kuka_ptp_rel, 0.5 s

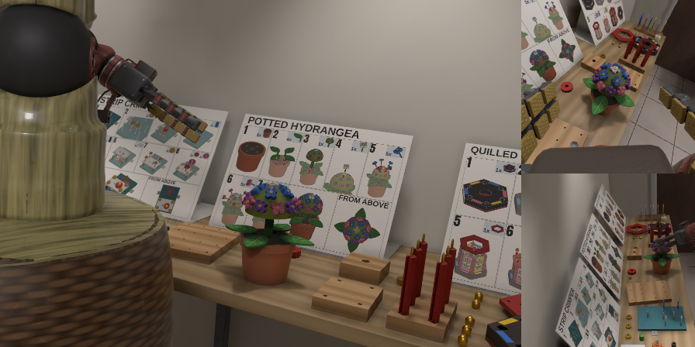R joints -60 9 29 118 -64 70 141, 408 183 265, 60 -64 -48, -62 -75 22, 132. Torso joints 259. Base. Camera -255 -707 412, 67 72 -19, 74 -66 8

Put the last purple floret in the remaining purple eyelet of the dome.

END
